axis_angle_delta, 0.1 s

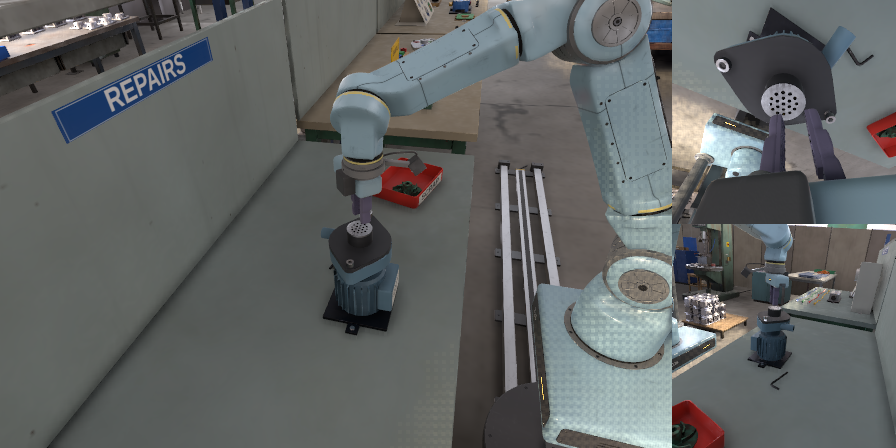R 534 64 220, 0 1 -100, 66 -75 -1, 20. Camera 388 629 648, 26 -75 -61, -96 -29 -6

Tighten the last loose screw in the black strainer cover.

position: -0.3 -2.3 0.0; rotation: -0.01 -0.02 1.00 23.5
